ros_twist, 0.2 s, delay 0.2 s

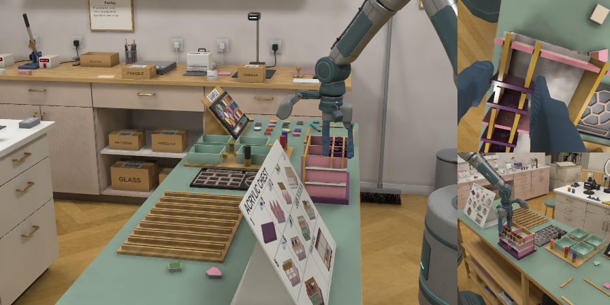R 449 -270 993, 0 0 -100, 99 11 0, 51. Base. Camera 203 1395 1522, 30 -91 -30, -95 -31 -1

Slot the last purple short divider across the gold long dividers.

twist: {linear: {x: 0.002, y: -0.001, z: -0.001}, angular: {x: 0.00, y: 0.00, z: 0.00}}
gripper: {position: 0.066}
cmd_vel: {linear: {x: 0.000, y: 0.000}, angular: {z: 0.00}}
